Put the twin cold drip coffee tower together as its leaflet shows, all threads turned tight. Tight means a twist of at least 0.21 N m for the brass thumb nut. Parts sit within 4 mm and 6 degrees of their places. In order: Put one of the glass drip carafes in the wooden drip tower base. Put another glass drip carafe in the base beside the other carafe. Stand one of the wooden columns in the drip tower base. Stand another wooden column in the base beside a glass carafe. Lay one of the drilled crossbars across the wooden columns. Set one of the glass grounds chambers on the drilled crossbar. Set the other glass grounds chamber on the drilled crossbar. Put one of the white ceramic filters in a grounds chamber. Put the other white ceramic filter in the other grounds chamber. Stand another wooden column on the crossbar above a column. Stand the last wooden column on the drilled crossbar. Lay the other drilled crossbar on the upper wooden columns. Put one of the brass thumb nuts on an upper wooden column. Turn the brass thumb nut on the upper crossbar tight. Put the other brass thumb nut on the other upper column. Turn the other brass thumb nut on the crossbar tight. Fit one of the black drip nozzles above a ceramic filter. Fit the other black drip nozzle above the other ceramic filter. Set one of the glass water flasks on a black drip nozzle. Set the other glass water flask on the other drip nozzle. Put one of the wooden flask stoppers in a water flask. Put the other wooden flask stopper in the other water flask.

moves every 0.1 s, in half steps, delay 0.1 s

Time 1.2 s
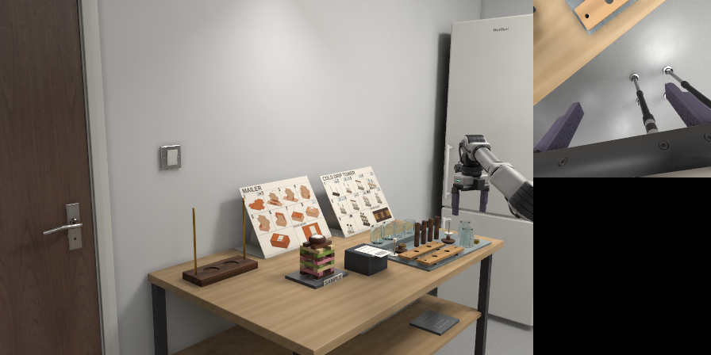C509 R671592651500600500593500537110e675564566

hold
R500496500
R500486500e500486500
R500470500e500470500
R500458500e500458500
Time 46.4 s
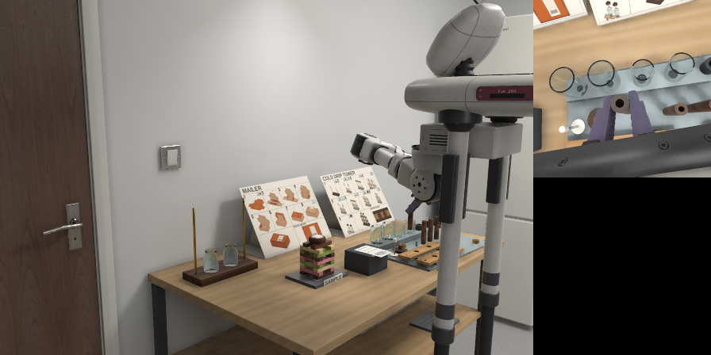C509 R643609732458579544571499570019e587539680

R402452465499498502500
R398458463499496502500
R396464463500494500500e416474430
R395466462500492500500
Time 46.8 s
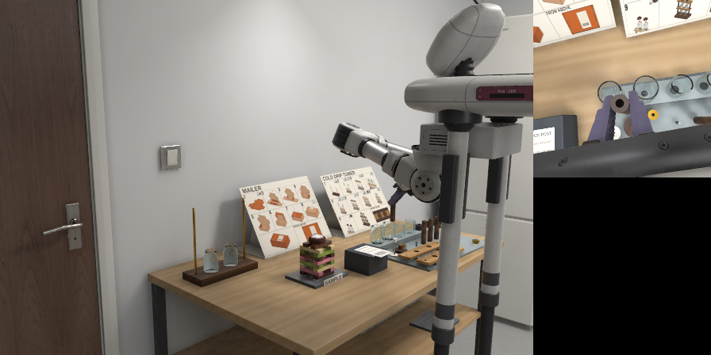C509 R622599724457579544570499571019e569529667

R395470462500492500500
R395472460499490502500e422506417
R393472461499490502500e423520413
R393474461500490500500e433506404
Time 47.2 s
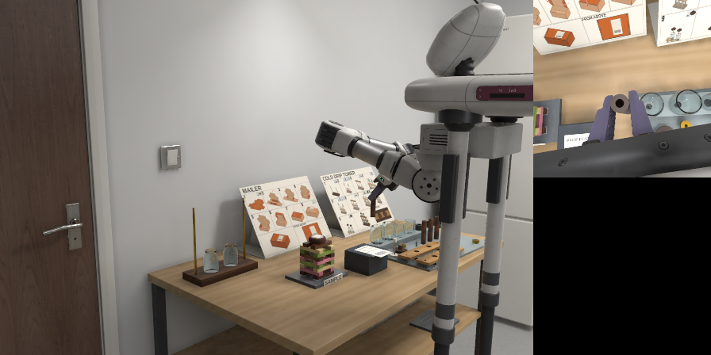C509 R600592716454579541566499575019e552526649

R393474461500490500500e446490398
R393474461500490500500e456490396
R393474461500490500500e463492394
R393474461500490500500e469494395
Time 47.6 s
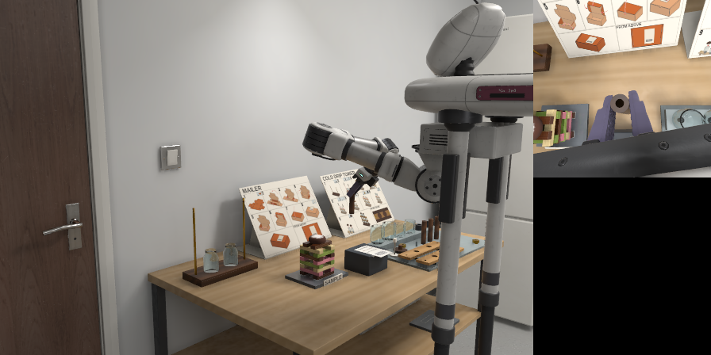C509 R577587707451579538560499580019e540526627

R393474461499490502500e477496398
R393474461499490502500e482500400
R394474459500490500500
R394474459500490500500
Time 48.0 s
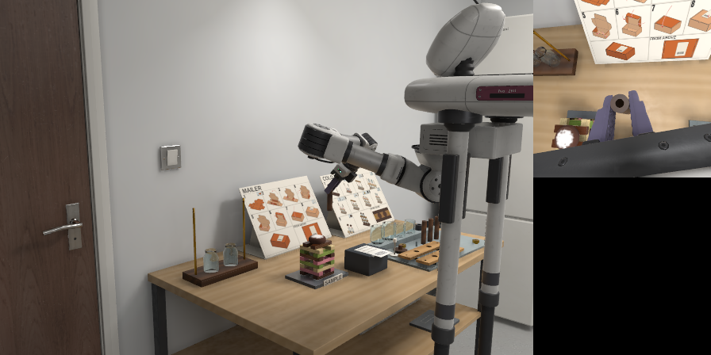C509 R554581698449579534555499584019e535526605

R393474461500490500500
R393474461500490500500
R393472461500490500500
R393472461499490502500
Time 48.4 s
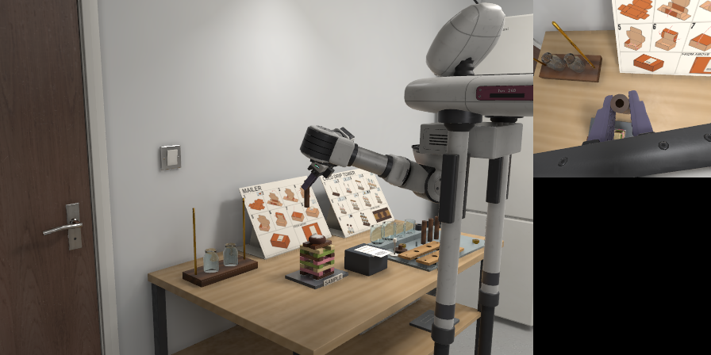C509 R531576689447579530548499587019e535526587

R395472460499490502500e506510448
R395472460502490501500
R394472459502490501500
R393472461500492500500
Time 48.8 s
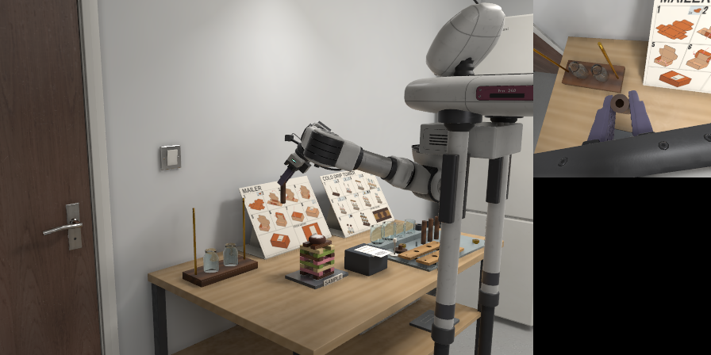C509 R509570680445579527542499591019e537528575

R393474461500492500500
R393474461499490502500
R394476459499490502500
R395476460499490502500
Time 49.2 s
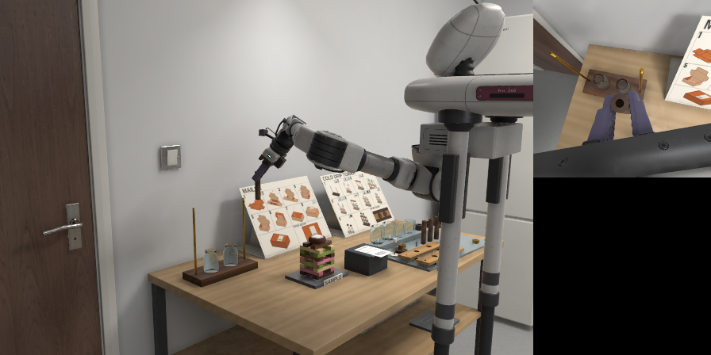C509 R486564672443579523536499593019e538528570

R394478459500490500500
R393480461502490501500e494510510
R396488463502492501500e490516515
R405494464499492502500e491516518
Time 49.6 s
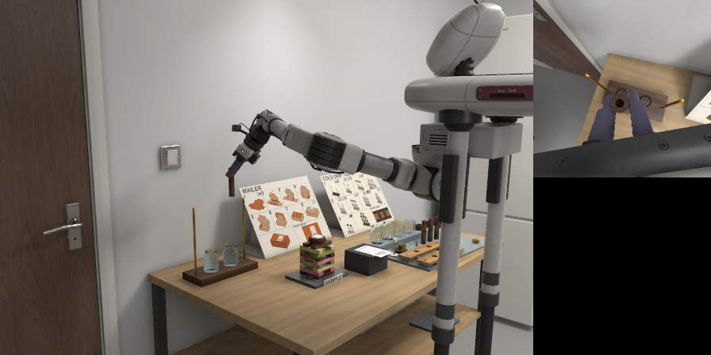C509 R464560663442579519530499596019e538529571

R429500473
R457504485
R479504494
hold
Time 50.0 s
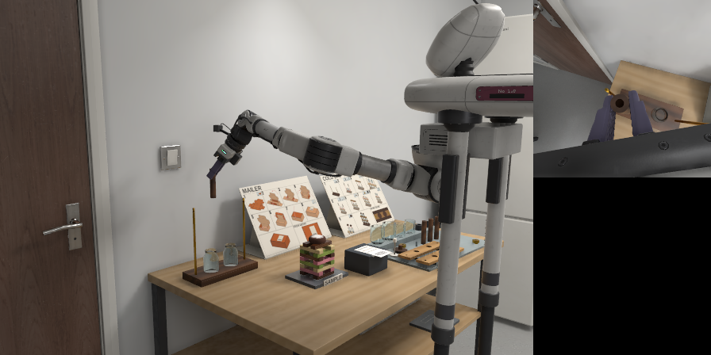C509 R451560657441579517527499596019e536532574

hold
hold
hold
R487500495
R472502489
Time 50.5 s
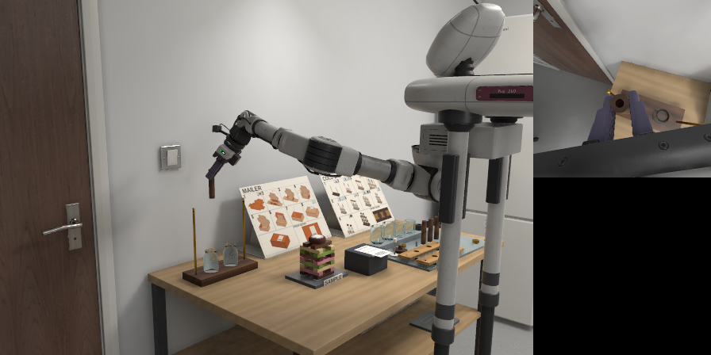C509 R450560657441579517527499596019e536532574

R451506482
R440508478501500498500
R442516479
R455524482
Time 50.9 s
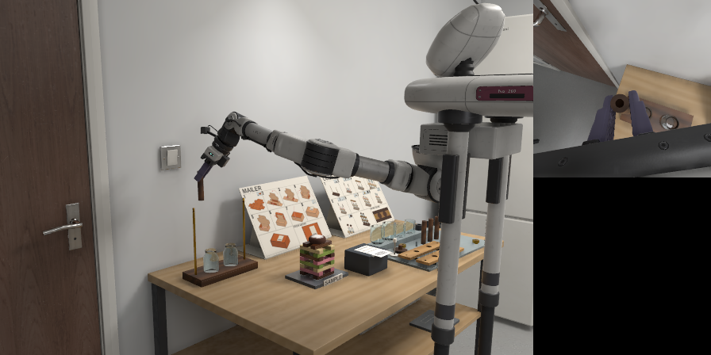C509 R440562653442580517527499596019e534534577

R476526490
R491524494
R500520500
R500518500
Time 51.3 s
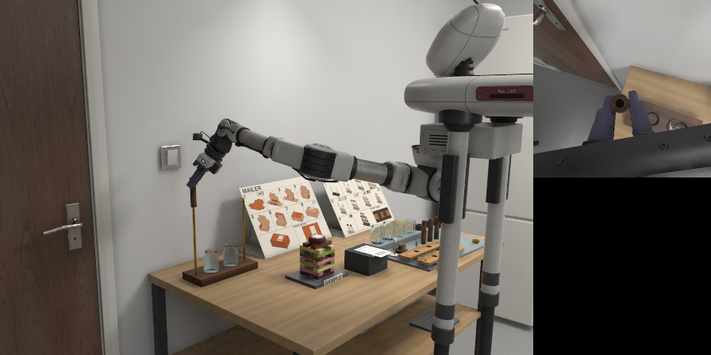C509 R435567651442580517527499596019e533537579

R500518500
R500520500
R502518501
R500514500
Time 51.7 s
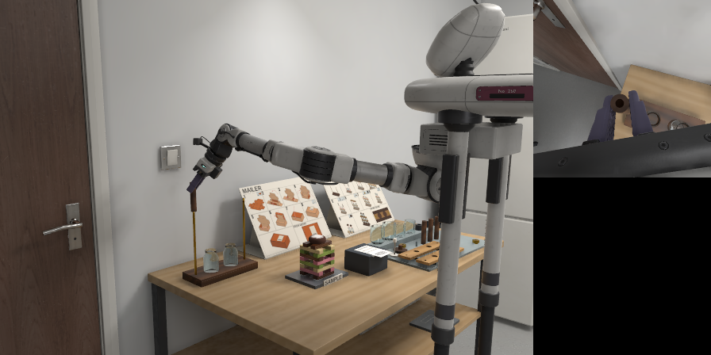C509 R435571651442580517527499596019e533539578

R500508500
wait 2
R500506500
R499502502
R497502501
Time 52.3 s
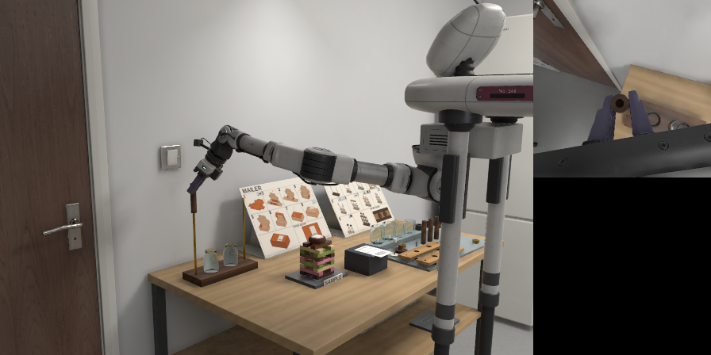C509 R436572651441579517527499596019e533540578

R495502502
R496502499
R500502496
R504498495
